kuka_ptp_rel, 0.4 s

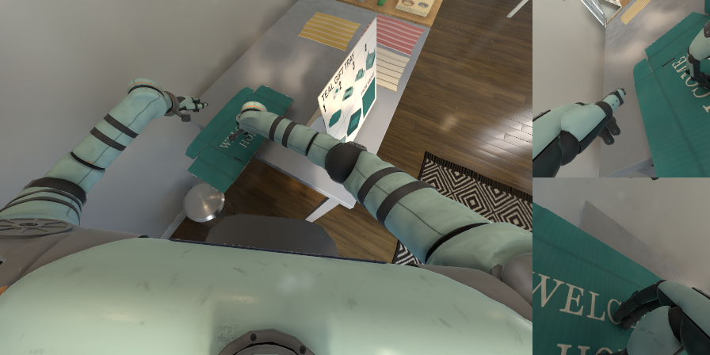R joints 61 -3 -61 50 42 -58 55, 521 144 815, 0 1 -100, 86 51 1, 37, tips 12 14 104, 18 64 106, 3 64 105. L joints 23 52 -20 106 62 -79 52, 500 309 900, 0 -2 -100, -100 9 -1, 0, tips 54 -81 67, 19 -68 88, 4 -71 94. Torso joints 295. Base. Head 6 63. Camera 89 7 1400, 39 4 -92, 10 -100 -1

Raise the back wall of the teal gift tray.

R: GRIP(36.9)
R: SET_thumb({thumb_x 1.0, thumb_y 0.6, thumb_z -0.4})
L: PTP_REL {A1 -3.22, A2 -4.16, A3 1.84, A4 -0.41, A5 -8.46, A6 -0.13, A7 12.20}
